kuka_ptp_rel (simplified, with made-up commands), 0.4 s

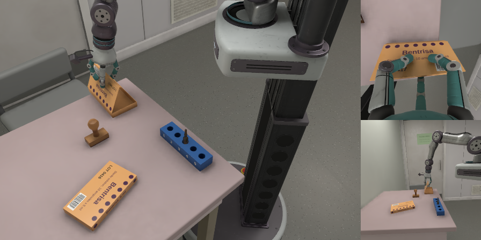R joints -5 61 99 9 84, 481 39 970, 18 2 -98, 19 -98 2, 32, tips 0 -23 123, 19 11 123, -20 11 123. Torso joints 831. Camera 184 796 1563, 5 -71 -70, -100 -8 0

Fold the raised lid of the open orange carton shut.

PTP_REL {A1 0.86, A2 -3.73, A3 3.03, A4 0.70, A5 -0.84}
GRIP(36.5)
SET_thumb({thumb_x 0.0, thumb_y -1.0, thumb_z 0.0})
SET_middle({middle_x -1.0, middle_y -0.1, middle_z -0.4})
